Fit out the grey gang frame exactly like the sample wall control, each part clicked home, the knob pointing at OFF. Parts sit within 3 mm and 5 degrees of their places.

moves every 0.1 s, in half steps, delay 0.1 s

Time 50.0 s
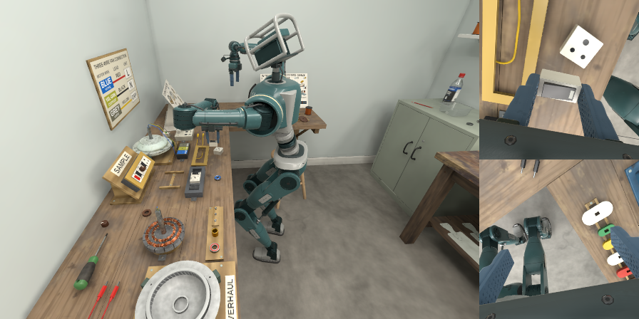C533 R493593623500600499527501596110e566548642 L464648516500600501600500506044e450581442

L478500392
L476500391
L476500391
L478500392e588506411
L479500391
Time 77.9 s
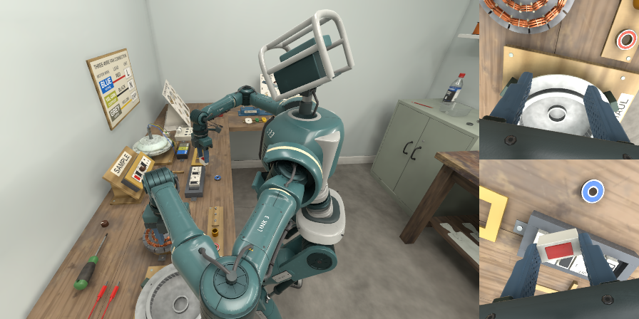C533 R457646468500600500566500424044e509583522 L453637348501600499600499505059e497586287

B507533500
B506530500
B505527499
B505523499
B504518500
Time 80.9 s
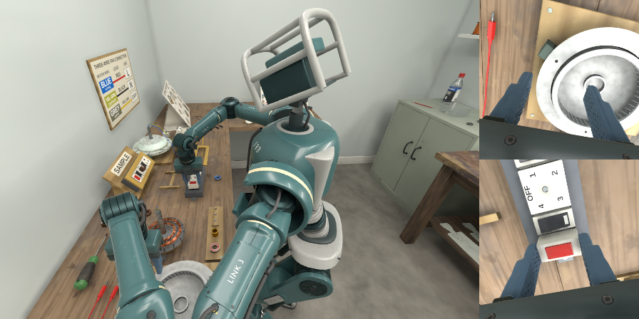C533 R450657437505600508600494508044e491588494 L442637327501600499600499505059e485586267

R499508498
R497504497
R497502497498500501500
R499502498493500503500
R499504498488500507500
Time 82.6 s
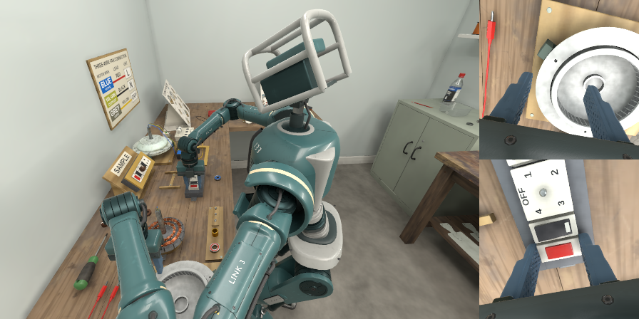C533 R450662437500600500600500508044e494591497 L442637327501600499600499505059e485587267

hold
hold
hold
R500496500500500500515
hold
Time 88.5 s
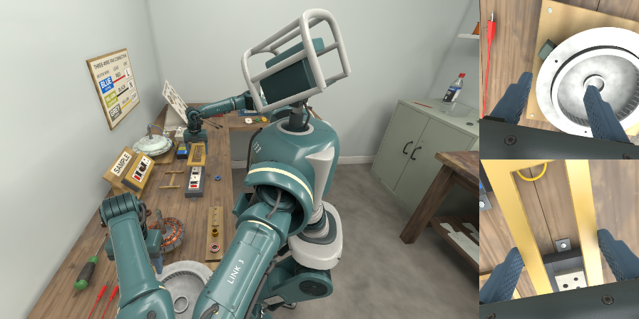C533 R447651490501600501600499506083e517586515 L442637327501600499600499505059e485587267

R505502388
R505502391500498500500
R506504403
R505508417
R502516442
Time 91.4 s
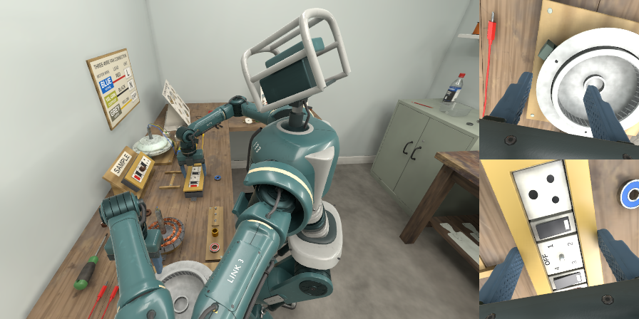C533 R449659455508600501599492508083e500589504 L442637327501600499600499505059e485586267

R503506497498500510500
R502508499498500510500
R502512499
R500516500498500501500
R500524500
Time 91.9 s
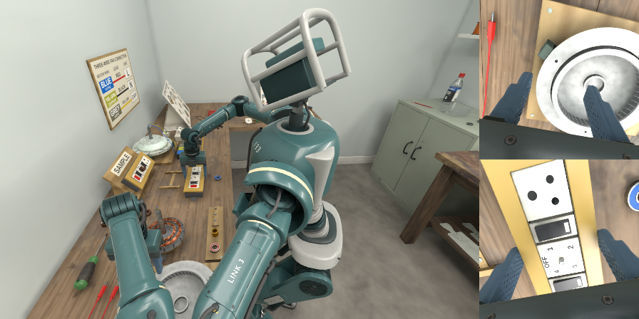C533 R449661455500600500600500508083e503590506 L442637327501600499600499505059e485586267

R500532500
R500528500
hold
hold
hold
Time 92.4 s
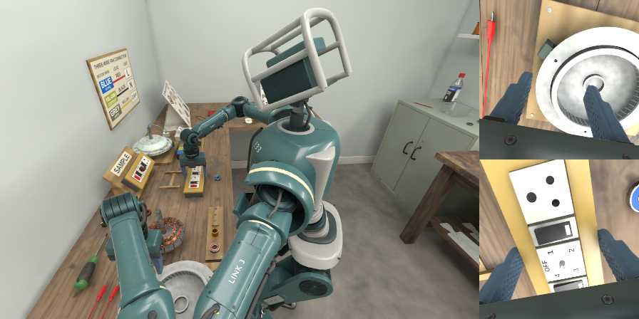C533 R449663456501600500600499507083e502591506 L442637327501600499600499505059e485586267

R502510499
R502496499
R502494499
hold
hold
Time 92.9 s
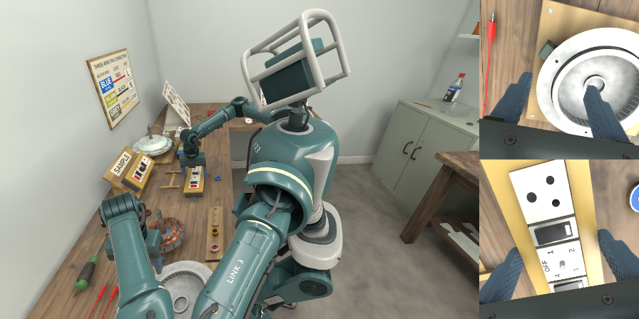C533 R449663456502600500600498508083e502591506 L442637327501600499600499505059e485587267

hold
R500494497500500503515
hold
R500494500
hold
R498498501 L497502503500498500480
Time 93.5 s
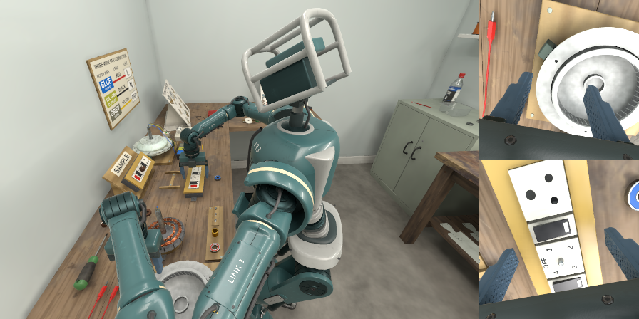C533 R449662455501600500600499508098e503591506 L442637327501600499600499505059e485586267

R500480500 L484504515503494503500
R504462505 L467506532504488505500
R512448524 L445510549506480508500
R522446546 L430512564509474511500
R529458569 L422514573510472512500
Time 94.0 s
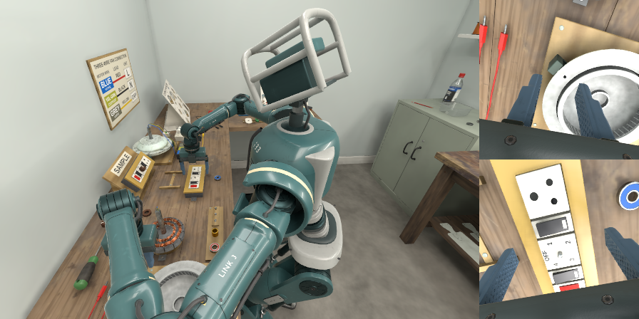C533 R450655457500600500600500508098e505587508 L435639333498600501599502513039e479585270

R538476582 L419514575511470514500
R540488588e577492541 L419514575513470513500e438490557
R541488590e581490537 L418514576513470513500
R541488590 L418512576514470512500
R540490588499500498500 L419514575514470512500
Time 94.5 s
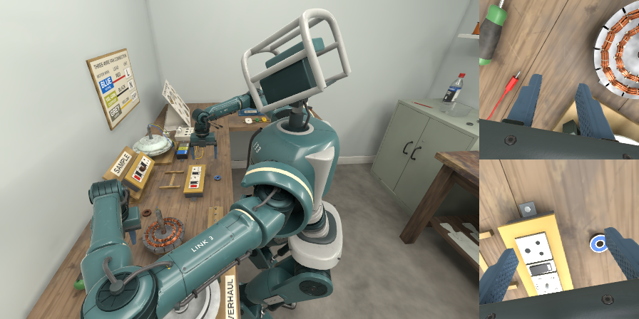C533 R459647479500600500600500508098e523584518 L414643353486599509591510540039e462582284

R538490582 L418514574516470510500
R535492575500500500500 L416514575516470510500
R527492563 L416514575517470512500
R520494548 L418514576519470511500
R511496527 L419518575520472509500
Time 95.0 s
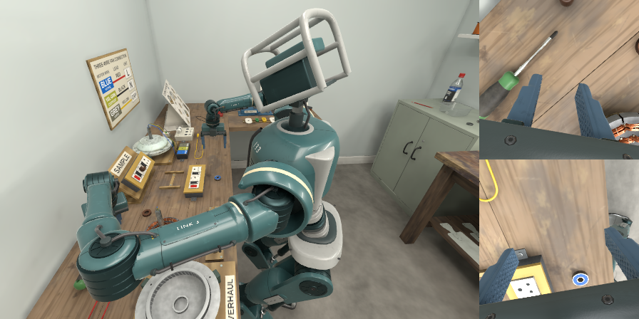C533 R469645500500600500600500508098e541585523 L393647373474595516576510564039e449585302

R505500509 L421524571518472509500e472518577
L434536558516474507500
L449542546516478507500
L470544524512484506500
L486536508508490504500
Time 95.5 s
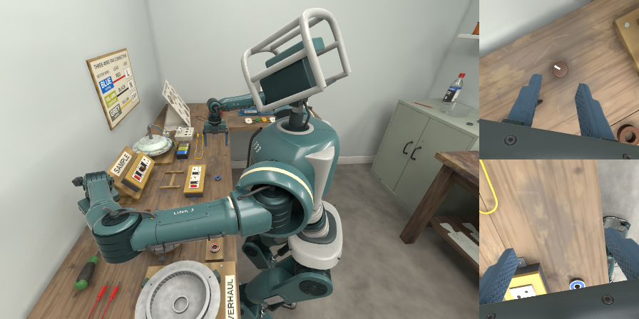C533 R470645503500600500600500508098e543585523 L375655390464590523558502582039e443592320

L496522501505494503500
hold
hold
hold
L495518504
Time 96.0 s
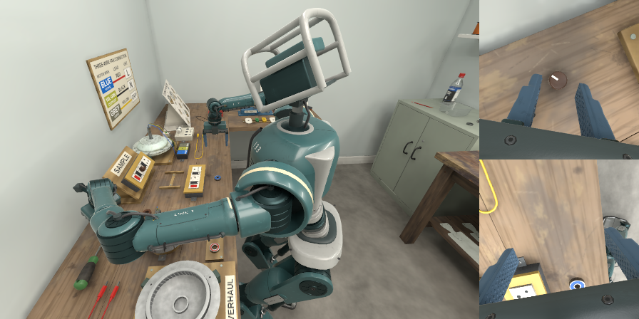C533 R470645503500600500600500508098e543585523 L373660391461588525554500584039e443595321

L491534508
L489538509
L489528506
L494516505
hold
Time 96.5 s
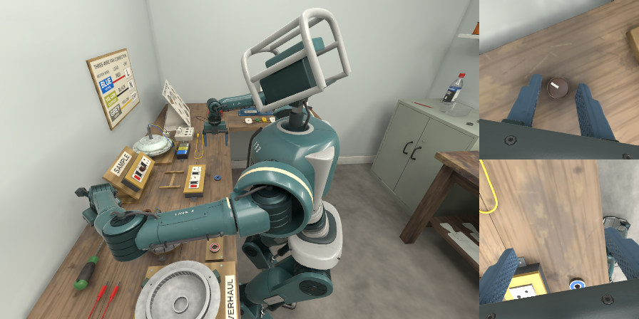C533 R470645503500600500600500508098e543585523 L371667392461588525554500584039e442599325

hold
L500500497500498500474
L499500498
hold
hold
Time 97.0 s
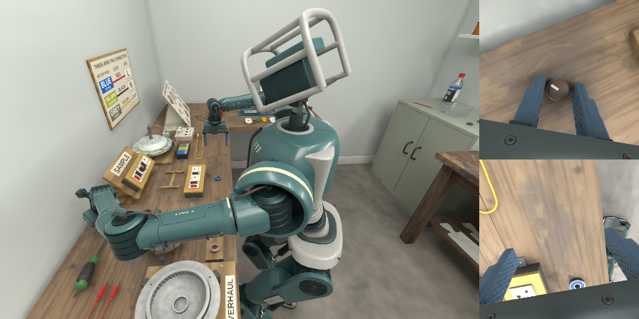C533 R470645503500600500600500508098e543585523 L371667392460588525553500585027e442599326

hold
hold
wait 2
L502478499
L504452502
L519428511
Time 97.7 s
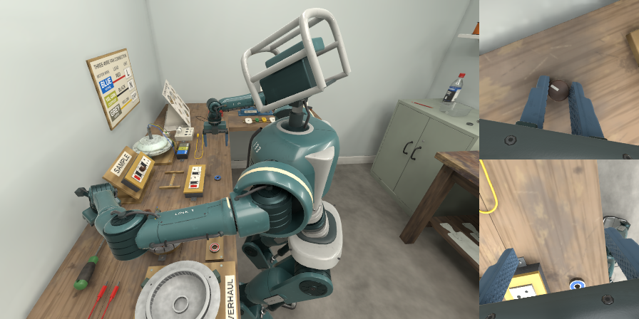C533 R470645503500600500600500508098e543585523 L371664392460588525553500585024e442598326

L541424519500502500500
L565442530500506500500
L587468541499510498500
L597488550499516498500e499480493
L599496556499520498500e500486503
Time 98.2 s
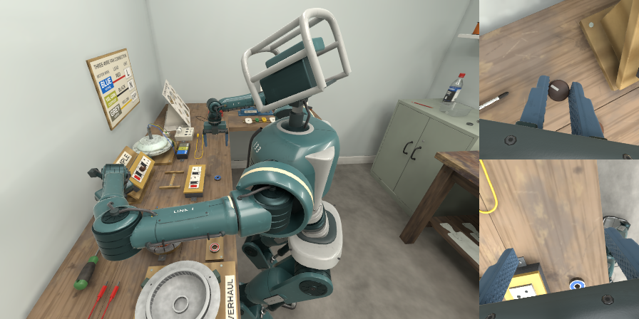C533 R470645503500600500600500508098e543585523 L386650400461588527557500582024e443590320

L596502562500522497500e497492515
L591502565500522497500
L588500571500524500500
L584502573500522500500
L583502577500522500500
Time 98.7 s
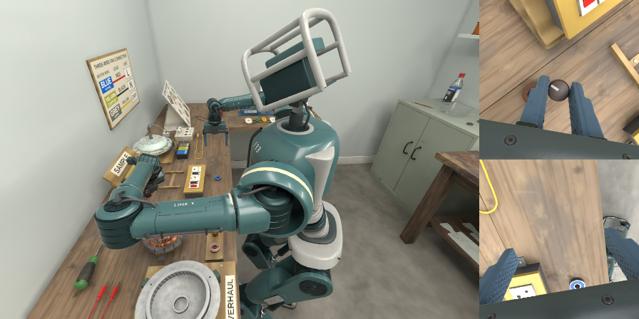C533 R470645503500600500600500508098e543585523 L411650417468588534573500569024e442587325

L582500580500522497500
L581500579500522497500e498500561
L581500576502522499500e501496566
L583500577500524500500
L581500576500522500500
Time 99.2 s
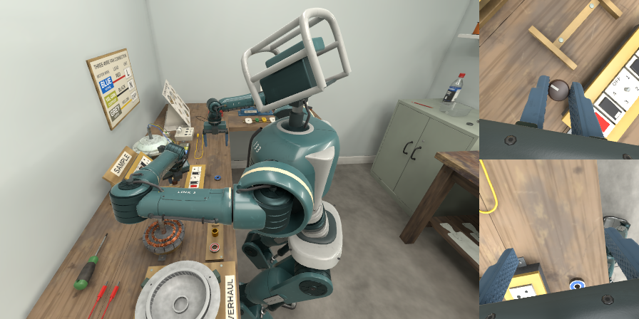C533 R470645503500600500600500508098e543585523 L430650436476589539584499554024e441588340

L574502569500516500500
L562506558502510499500
L544510542
L526514526500502500500
L513512510
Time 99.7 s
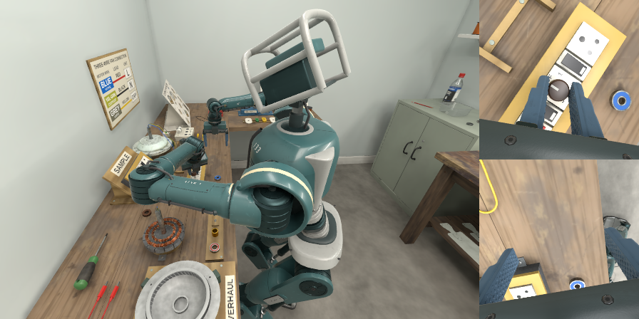C533 R470645503500600500600500508098e543586523 L449652453481589542590499543024e444589357

L505504503
L501500502
hold
hold
hold
L496508498
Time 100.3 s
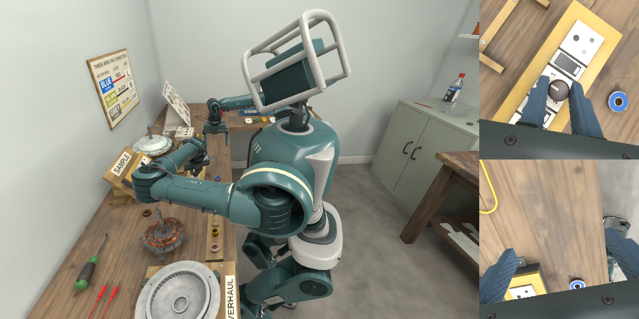C533 R470645503500600500600500508098e543586523 L450653454481589542590499543024e444590359

L492514496501498502500
L495516497
L499514498
L499512498
L500512500
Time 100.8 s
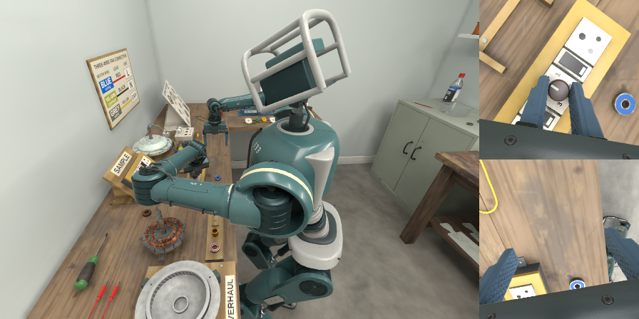C533 R470645503500600500600500508098e543586523 L449656454480588542590499544024e444592358

L498514501
L498518501
L498524501
L497528503
L498528504
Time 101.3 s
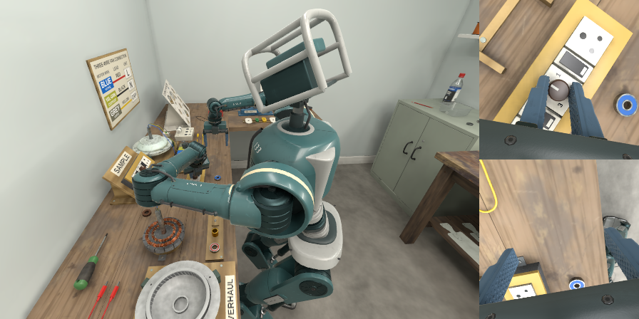C533 R470644503500600500600500508098e543586523 L449657454480588543590500544024e444593358

hold
hold
L498512501
L500498497
L500496497
hold
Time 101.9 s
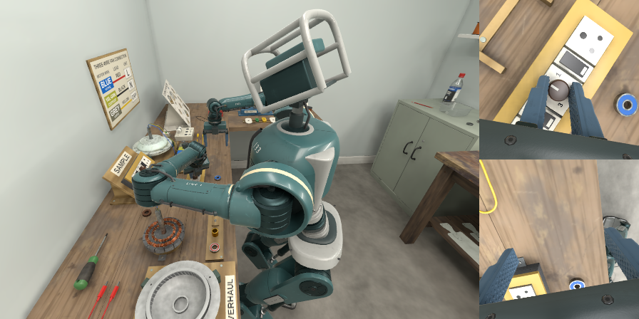C533 R470645503500600500600500508098e543586523 L449657454480588543590499543024e444593358

hold
hold
L502496499500500500515
hold
hold
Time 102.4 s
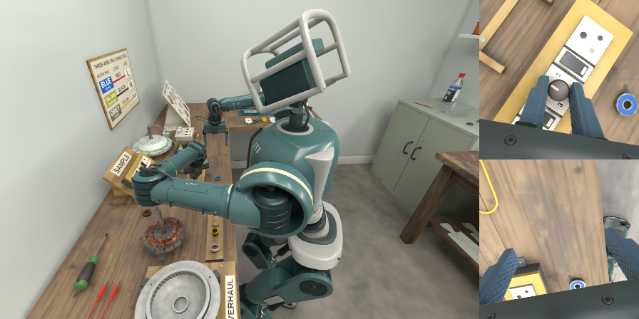C533 R470645503500600500600500508098e543586523 L449657454480588542590499543024e444593358

hold
L500496500500500500540
L500476500500500500540
L500454500499500498540e497468500
L506442495491500495540
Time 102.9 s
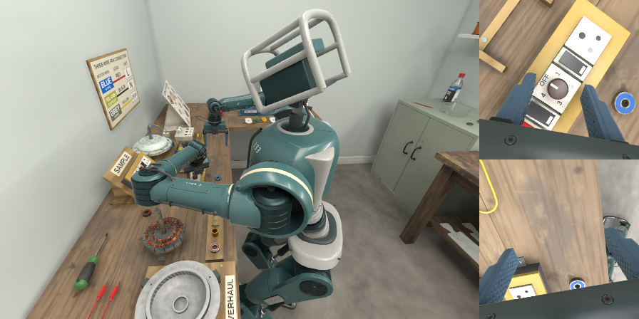C533 R470645503500600500600500508098e543586523 L449654453480588542590499543056e444591358

L514436492481500492535
L522442490473500488500
L530446486467500485500
L537452483465500482500
L542456479466500484500
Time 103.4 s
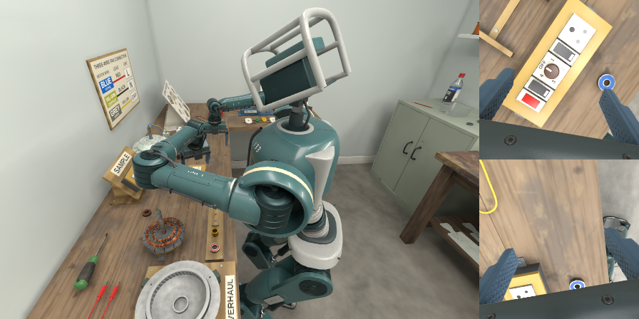C533 R470645503500600500600500508098e543585523 L453639451488596526590500544100e446580363

L541462480467500485500
L535468482472500487500
L521482491484500493500
L507494497
hold
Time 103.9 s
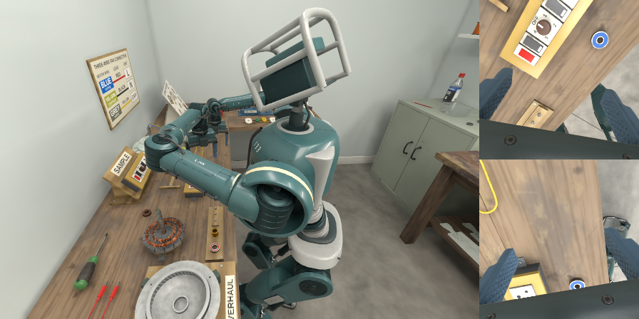C533 R470645503500600500600500508098e543585523 L462629447500600500590500544100e451575372

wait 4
L498502501
hold
hold
hold
R520500502
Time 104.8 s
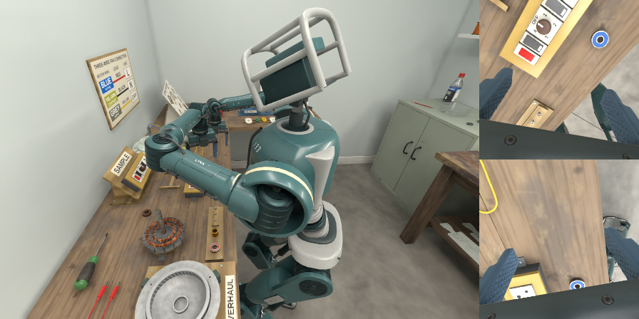C533 R470645503500600500600500508098e543585523 L462630447500600500590500544100e451575372

R544500503
R569500503
R586500505
R597502506
R600502507
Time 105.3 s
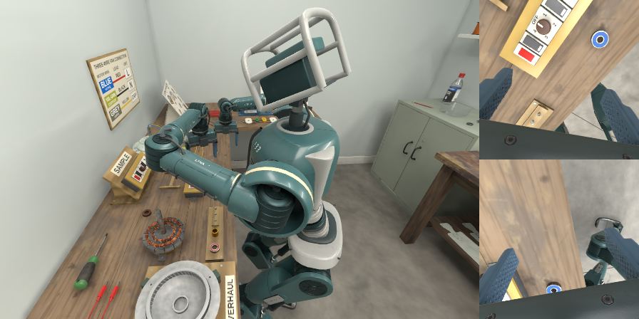C533 R486644504500600500600500507098e557587524 L462630447500600500590500544100e451575372

R593502505
R585500504
R567500503e570516472
R549502504
R525502503
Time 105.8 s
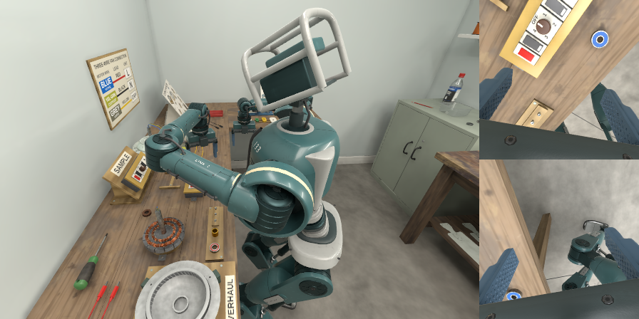C533 R508644506500600500600500508098e581590518 L462630447500600500590500544100e451575372

hold
hold
hold
hold
hold
